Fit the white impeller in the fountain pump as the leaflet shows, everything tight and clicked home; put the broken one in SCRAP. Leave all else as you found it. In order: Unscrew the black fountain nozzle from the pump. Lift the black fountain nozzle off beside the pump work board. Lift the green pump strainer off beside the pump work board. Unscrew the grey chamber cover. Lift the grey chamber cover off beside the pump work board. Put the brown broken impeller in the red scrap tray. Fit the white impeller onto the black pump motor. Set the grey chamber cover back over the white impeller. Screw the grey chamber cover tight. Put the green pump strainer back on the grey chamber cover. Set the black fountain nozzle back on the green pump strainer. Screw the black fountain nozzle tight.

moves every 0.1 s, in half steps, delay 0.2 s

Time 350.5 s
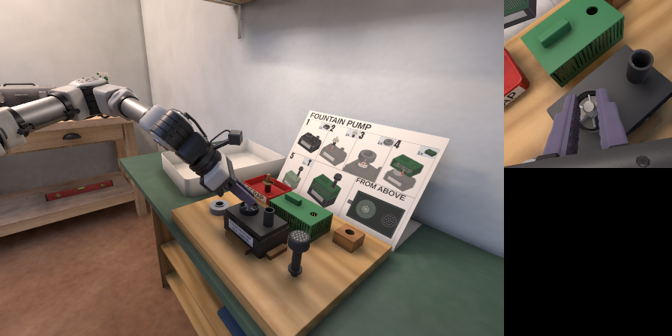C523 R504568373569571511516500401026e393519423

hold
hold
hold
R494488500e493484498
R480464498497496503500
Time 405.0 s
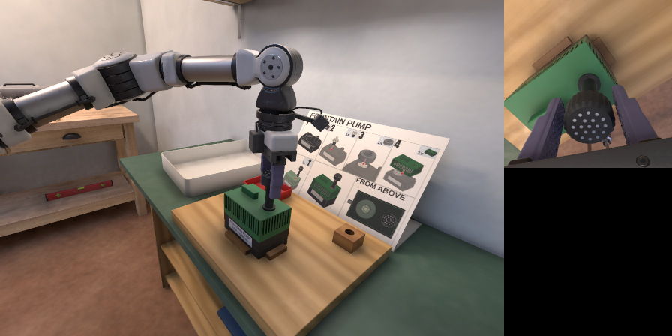C523 R512554360500600500536500407049e429503396

R500500500499378498500
R500500500500378500500e499496498
R500500500500386500500e502504499
R500500500500426500500
R500500500500468500500
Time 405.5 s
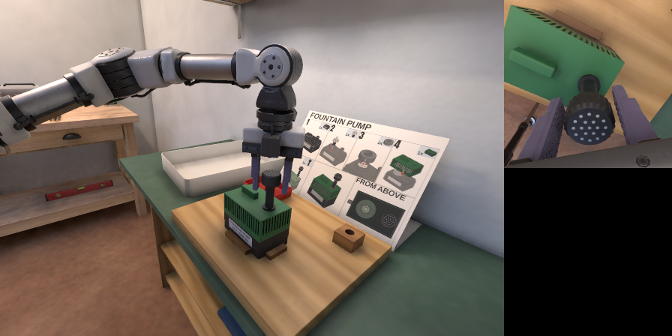C523 R512554360500600500599500488049e429502395

R500500500
hold
R500502500500502500460
R500500500500502500460
R500500500500500500460
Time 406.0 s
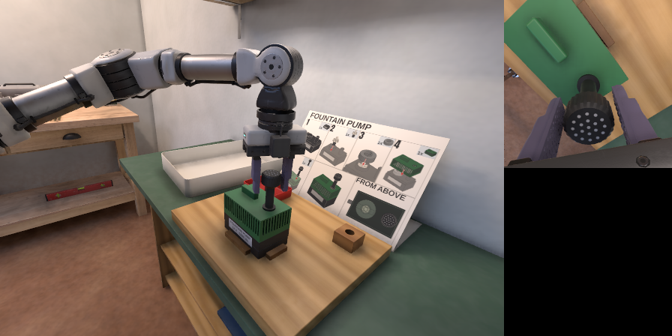C523 R512554360500600500598500521049e429503395

hold
R500502500500500500460
hold
R500502500500508500500
R500502500500550500500
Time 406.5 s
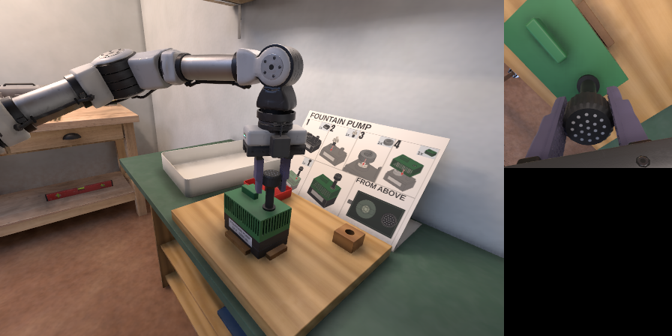C523 R512554360500600500598500521039e429503395

R500502500500596500500
R500502500500622500500
R500502500501626502500
R500502500501626502500
R498502501501628502500
